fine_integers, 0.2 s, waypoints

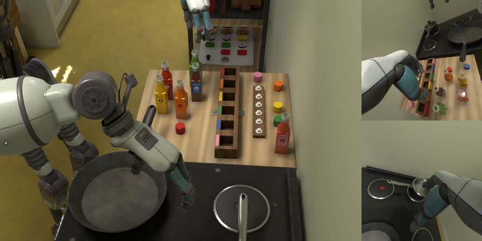R 806 -245 322, 0 0 -100, 100 0 0, 119, tips 21 -14 152, 30 130 154, 6 130 155. L 534 321 295, -1 0 -100, -87 50 1, 61, tips 21 -17 153, 33 -99 154, 9 -98 154. Base. Camera 1191 -673 1084, -42 56 -71, 83 55 -5
80586,-24487,32194,-22206,-22206,19,11900,2126,-1356,15191,2996,12959,15360,573,13027,15451,53403,32058,29458,15674,-27146,-46,6059,2103,-1745,15306,3334,-9852,15434,883,-9836,15408,0,0,0

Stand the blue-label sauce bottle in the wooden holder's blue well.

80534,-24498,32407,-22218,-22215,-15,11900,2125,-1353,15192,2996,12954,15362,572,13023,15453,53403,32057,29458,15910,-27008,-45,6129,2095,-1735,15303,3329,-9855,15482,879,-9818,15450,5,-2,0
